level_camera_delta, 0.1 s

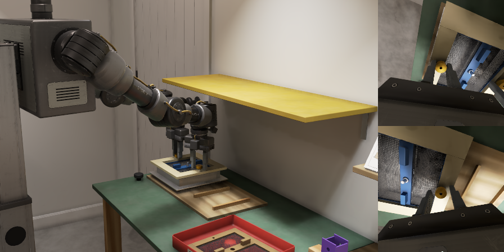R 40 599 1758, 0 100 -1, 86 0 -51, 42. L -49 599 1910, 0 100 0, 58 0 -81, 25. Base. Camera 1456, 0 24 97, 100 0 0

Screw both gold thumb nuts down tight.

R499500501500500500460 L500500501500500500516 B500500500
